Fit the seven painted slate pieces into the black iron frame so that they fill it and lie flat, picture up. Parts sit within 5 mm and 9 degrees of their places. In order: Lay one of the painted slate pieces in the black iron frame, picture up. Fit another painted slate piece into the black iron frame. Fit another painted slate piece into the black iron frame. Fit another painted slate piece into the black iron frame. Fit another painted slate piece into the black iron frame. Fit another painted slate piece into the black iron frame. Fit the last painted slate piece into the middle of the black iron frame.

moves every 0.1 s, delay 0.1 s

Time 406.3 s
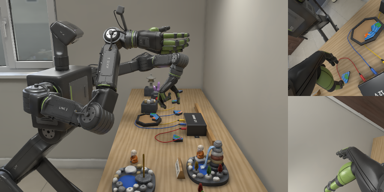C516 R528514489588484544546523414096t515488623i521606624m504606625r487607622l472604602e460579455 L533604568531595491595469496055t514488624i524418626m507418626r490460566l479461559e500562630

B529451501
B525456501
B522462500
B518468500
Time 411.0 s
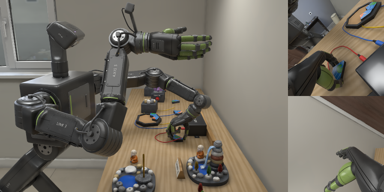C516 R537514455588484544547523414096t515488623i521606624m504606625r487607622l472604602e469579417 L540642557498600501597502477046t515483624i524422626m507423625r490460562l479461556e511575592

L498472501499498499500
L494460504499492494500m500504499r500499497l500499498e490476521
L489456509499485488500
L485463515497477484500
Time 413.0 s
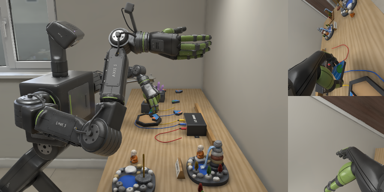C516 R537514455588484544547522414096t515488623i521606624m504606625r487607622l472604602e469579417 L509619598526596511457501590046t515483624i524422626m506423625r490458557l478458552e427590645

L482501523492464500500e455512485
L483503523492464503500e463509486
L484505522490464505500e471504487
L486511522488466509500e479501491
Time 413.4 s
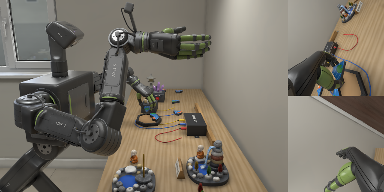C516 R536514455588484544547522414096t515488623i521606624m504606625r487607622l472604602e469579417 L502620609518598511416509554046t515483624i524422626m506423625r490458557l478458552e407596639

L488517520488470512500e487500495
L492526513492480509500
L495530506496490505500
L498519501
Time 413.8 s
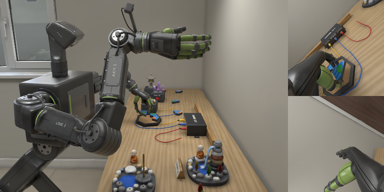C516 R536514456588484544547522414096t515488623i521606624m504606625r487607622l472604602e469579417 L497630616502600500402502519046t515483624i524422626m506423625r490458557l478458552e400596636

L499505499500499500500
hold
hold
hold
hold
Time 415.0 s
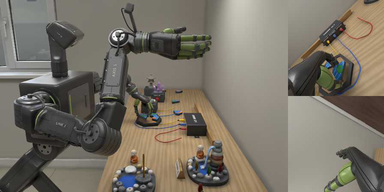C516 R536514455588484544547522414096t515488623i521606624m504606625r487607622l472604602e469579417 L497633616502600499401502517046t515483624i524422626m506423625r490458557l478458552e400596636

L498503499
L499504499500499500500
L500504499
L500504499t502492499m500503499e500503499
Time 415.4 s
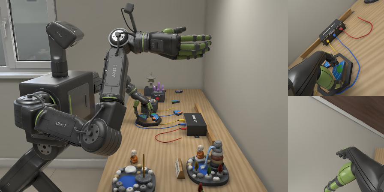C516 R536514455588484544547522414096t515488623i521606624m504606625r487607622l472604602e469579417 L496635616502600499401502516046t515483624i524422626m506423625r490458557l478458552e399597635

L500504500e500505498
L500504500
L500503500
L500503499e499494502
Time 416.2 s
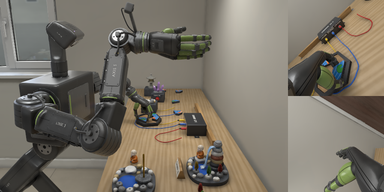C516 R536514455588484544547522414096t515488623i521606624m504606625r487607622l472604602e469579417 L496639616502600499401502515046t516483624i523422626m506423625r490458557l478458552e398595635

hold
hold
Lt501495500i500503500
Lt500498500i500501500m500501500
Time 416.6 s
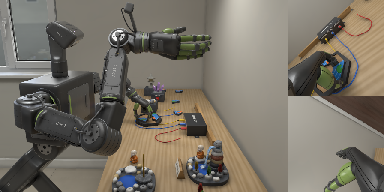C516 R536514455588484544547522414096t515488623i521606624m504606625r487607622l472604602e469579417 L496639616502600499401502515045t515483624i523422625m506423626r490458557l478458552e398594636

Lt500501500i500499500m500499500
Lt500503500i500497500m500497500
Lt500502500m500497500
Li500499500
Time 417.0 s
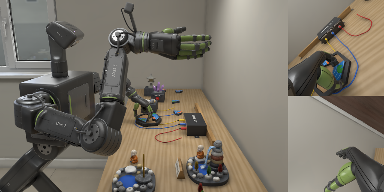C516 R536514455588484544547522414096t515488623i521606624m504606625r487607622l472604602e469579417 L496639616502600499401502515050t515486624i523420625m506421626r490458557l478458552e398594635

Lt500501500r500500502l501502502
Lr500503504l500501503
L500496499r500501506l500500504
L502485498501501499500r500500504l500501503
L506474497503504497500i500499500r500499503l500500502
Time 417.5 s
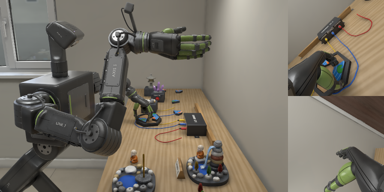C516 R536514455588484544547522414096t515488623i521606624m504606625r487607622l472604602e469579417 L496638616502600499401502515052t514487624i523420625m506419626r490460561l478459555e398594636

L516469493507513492500r500500502l500500502e512498507
L527469489511523488500r500500502e522502510
L535475485513530488500r500500502
L537482481513534491500l501500501
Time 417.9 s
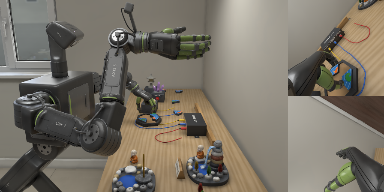C516 R536513455588484544547522414096t515488623i521606624m504606625r487607622l472604602e469579417 L503626614513599507407510534052t514487624i523419625m506419626r490459565l478460558e404593638

L536486477511536495500l501501502e552489517
L534487474509537499500e559489514
L530488470508538501500
L526490467507538502500
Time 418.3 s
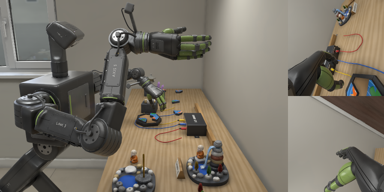C516 R537514456588484544547522414096t515488623i521606624m504606625r487607622l472604602e469579417 L519620605527596512438507578052t514487624i523419625m506419626r490459566l479460560e425588645

L520492463507538502500
L515492460508538501500
L510493457508537501500
L506493455507536501500
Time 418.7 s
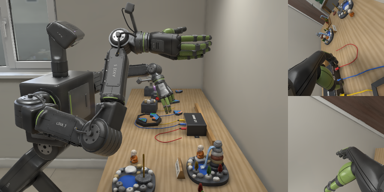C516 R537514455588484544547523414096t515488623i521606624m504606625r487607622l472604602e469579417 L529616589530595507490496599052t514487624i523419625m506419626r490459566l479461560e451579645

L502493460505530501500
L500494468504523500500
L499496483502513500500
L498498495
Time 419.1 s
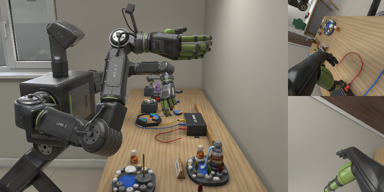C516 R537514455588484544547523414096t515488623i521606624m504606625r487607622l472604602e469579417 L531614572530595502535487593053t514487624i523419625m506419626r490459566l479461560e471572638

hold
hold
hold
hold
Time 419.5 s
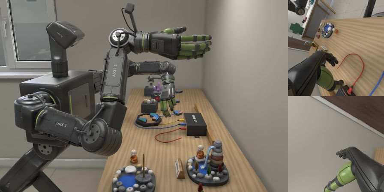C516 R537514456588484544547522414096t515488623i521606624m504606625r487607622l472604602e469579417 L531614571530595501538487591053t514487624i523419625m506419626r490459566l479461560e472572637

B500502500
L499498499 B498507500
B496514500
B494523500
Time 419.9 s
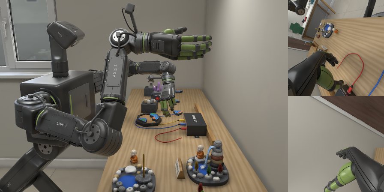C516 R537514456588484544547523415096t515488623i521606624m504606625r487607622l472604602e469579418 L531614572530595501538487591053t514487624i523419625m506419626r490459566l479461560e472572639

B492530500
B490537500
B489543500
B488548500
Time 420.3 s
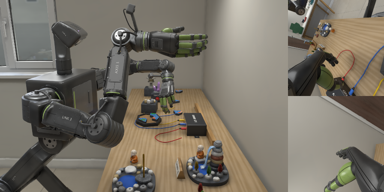C516 R537514471588484544547523415096t515488623i521606624m504606625r487607622l472604602e470579431 L531614586530595501538487591053t514487624i523419625m506419626r490459566l479461560e472572651

B487553500
B486557500
B485559500
B484560500
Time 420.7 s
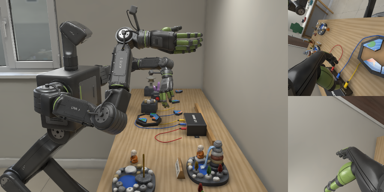C516 R538514495588484544547523414096t515488623i521606624m504606625r487607622l472604602e471579454 L532614611530595501538487591053t514487624i523419625m506419626r490459566l479461560e474572674

B484561500
B484562500
B484561500
B485559500
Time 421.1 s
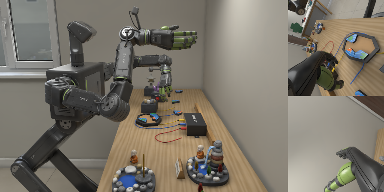C516 R539514523588484544547522414096t515488623i521606624m504606625r487607622l472604602e471579482 L533614638530595501538487591053t514487624i523419625m506419626r490459566l479461560e474572702

B486555500
B487551500
B488546500
B490541500
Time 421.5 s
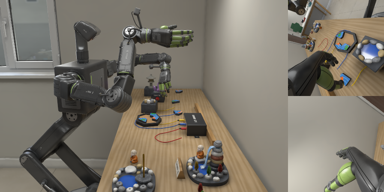C516 R540514548588484544547523414096t515488623i521606624m504606625r487607622l472604602e472579506 L534614663530595501538487591053t514487624i523419625m506419626r490459566l479461560e476572727

B492534500
B493528500
B494520500
B496512500
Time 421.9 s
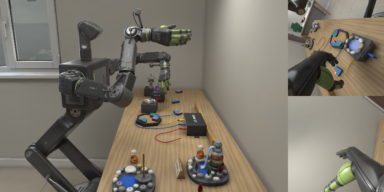C516 R541514562588484544547522414096t515488623i521606624m504606625r487607622l472604602e473579522 L535614677530595501538487591053t514487624i523419625m506419626r490459566l479461560e476572742

hold
hold
hold
hold
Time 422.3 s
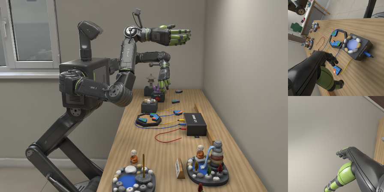C516 R540514563588484544547523414096t515488623i521606624m504606625r487607622l472604602e473580525 L534614678530595501538487591053t514487624i523419625m506419626r490459566l479461560e476572746

hold
hold
hold
hold
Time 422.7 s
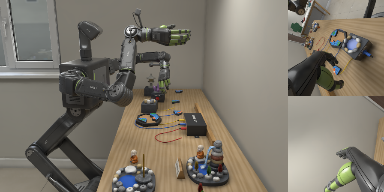C516 R540514564588484544547522414096t515488623i521606624m504606625r487607622l472604602e473579526 L534614679530595501538487592053t514487624i523419625m506419626r490459566l479461560e476572746

hold
L506500490503510502500
L515501480505522503500
L522503471507531503500
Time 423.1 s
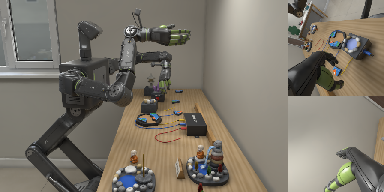C516 R540513564588484544547522414096t515488623i521606624m504606625r487607622l472604602e473579526 L536614676528596500548486587053t515487624i523419625m506419626r490459566l479461560e479571744

L525504466508536503500
R498499499 L526507464508538503500e553490441
L525510466507537504500e547495436
L521518473506530510500e539504434
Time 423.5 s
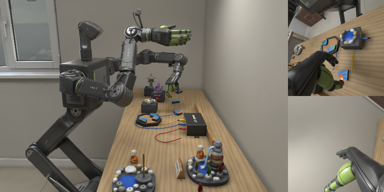C516 R541514564588484544546523414096t515488623i521606624m504606625r487607622l472604602e473579526 L548617662523597497586482548053t515487624i523419625m506419626r490459566l479461560e502566723

L517526480505522516500
L511533487503514515500
L504536493502506510500
L500527499501501505500
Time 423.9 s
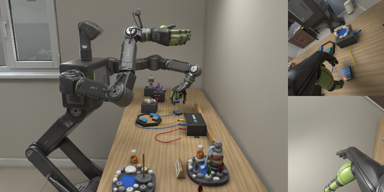C516 R541514563588484544546523414096t515488623i521606624m504606625r487607622l472604602e473579526 L553630654501600499598499520053t515487624i523419625m506419626r490459566l479461560e515572696

L499511501
L499501501
hold
hold
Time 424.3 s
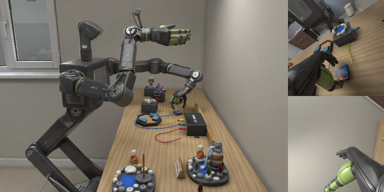C516 R540514564588484544547522414096t515488623i521606624m504606625r487607622l472604602e473579526 L553635654498600499598502520053t515487624i523419625m506419626r490459566l479461560e516577692

hold
hold
hold
hold
L498507501
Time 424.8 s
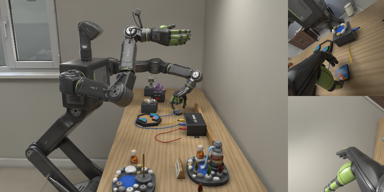C516 R540514564588484544547523414096t515488623i521606624m504606625r487607622l472604602e473579526 L553635654498600499598502520053t515487624i523419625m506419626r490459566l479461560e516577692

L498515502501499501500
R499499500 L498516501
L499512500500500500500t500495500i500505500m500506500
L499508500e501501496
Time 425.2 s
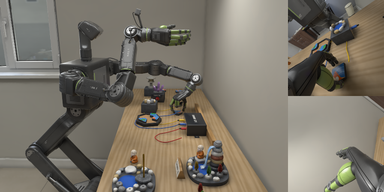C516 R541514564588484544547523414096t515488623i521606624m504606625r487607622l472604602e473579526 L553641655497600500598503521052t515487624i523419625m506420626r490459566l479461560e516579691

Lt500495500i500505500m500506500e501500497
L499500499t500501500i500505500m500500499
Li500505500
L499499500t501496500i500501500m500503499l500500499
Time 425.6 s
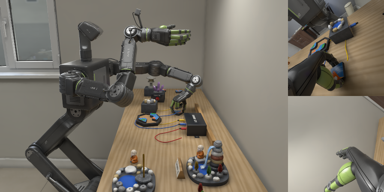C516 R540514564588484544547523414096t515488623i521606624m504606625r487607622l472604602e473579526 L553643655498600500598502521046t514485625i523425626m506424625r490459566l479461560e517580691

Lt501490499i500501500m500505500r500500497l500500497
hold
Li500503499m500505499r500500497l501500497
Lr500500497l501499498
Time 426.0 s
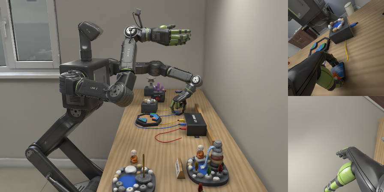C516 R540514564588484544547523414096t515488623i521606624m504606625r487607622l472604602e473579526 L553643655498600500598502521044t515484625i524425626m507425626r490459563l479461557e517580691

Lr500500497l501499498
L498499500r500500497l500500498
hold
L498499500r500499498l500500498
hold
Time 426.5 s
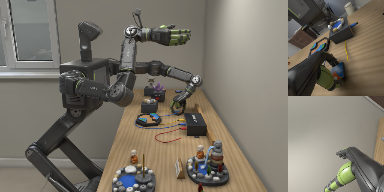C516 R540514564588484544547523414096t515488623i521606624m504606625r487607622l472604602e473579526 L553643655498600500598502521044t515484625i524425625m507425625r490460560l479460554e517580691

hold
Lr499499499l500499499
L499492500
L499478500500500499500
L497469499499499493500
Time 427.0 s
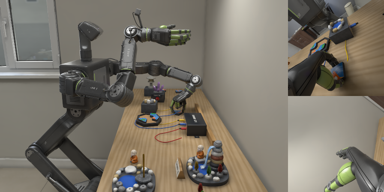C516 R540514564588484544547523414096t515488623i521606624m504606625r487607622l472604602e473579526 L553642655498600500598502521044t515484625i524425625m507425625r490458558l479459552e516580691

L494467498497498484500e490475536
L490470496496495479500e484475544
L481477486493485481500e480484545
L470487475489475487500e478494542
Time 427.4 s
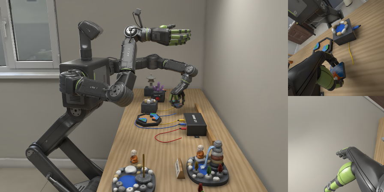C516 R540513564588484544547523414096t515488623i521606624m504606625r487607622l472604602e473579526 L552629654518598497595483525044t515484625i524425625m507425625r490458558l478459552e512570705

L464492468486469496500e479500536
L462496466485467503500e483504527
L464498465485466506500
L464500466486466506500
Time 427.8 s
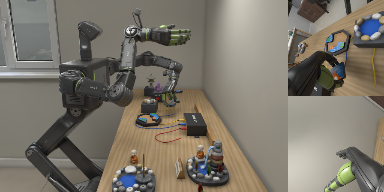C516 R540514564588484544547522414096t515488623i521606624m504606625r487607622l472604602e473579526 L539625642530595491574483565044t515484625i524425625m507425625r490458558l478459552e504569721

L465500468487468507500
L467499469488470507500
L470499472489473507500e498494502
L473499475491476506500
